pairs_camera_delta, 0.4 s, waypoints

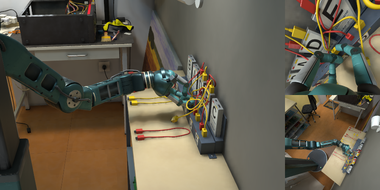R 172 7 1246, 86 44 27, -50 81 30, 21, tips 0 22 124, 16 9 152, -14 8 150. Base. Camera 688, 0 -88 -48

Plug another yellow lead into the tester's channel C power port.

position x=+1 y=+4 z=+5 rotation rx=-2.0 ry=+0.2 rz=+0.6 grip=-15 thumb thumb_x=+0 thumb_y=+0 thumb_z=-1 index index_x=-22 index_y=-13 index_z=-14 middle middle_x=+21 middle_y=-12 middle_z=-15 | base forward=+0 left=+0 turn_left=+0.0
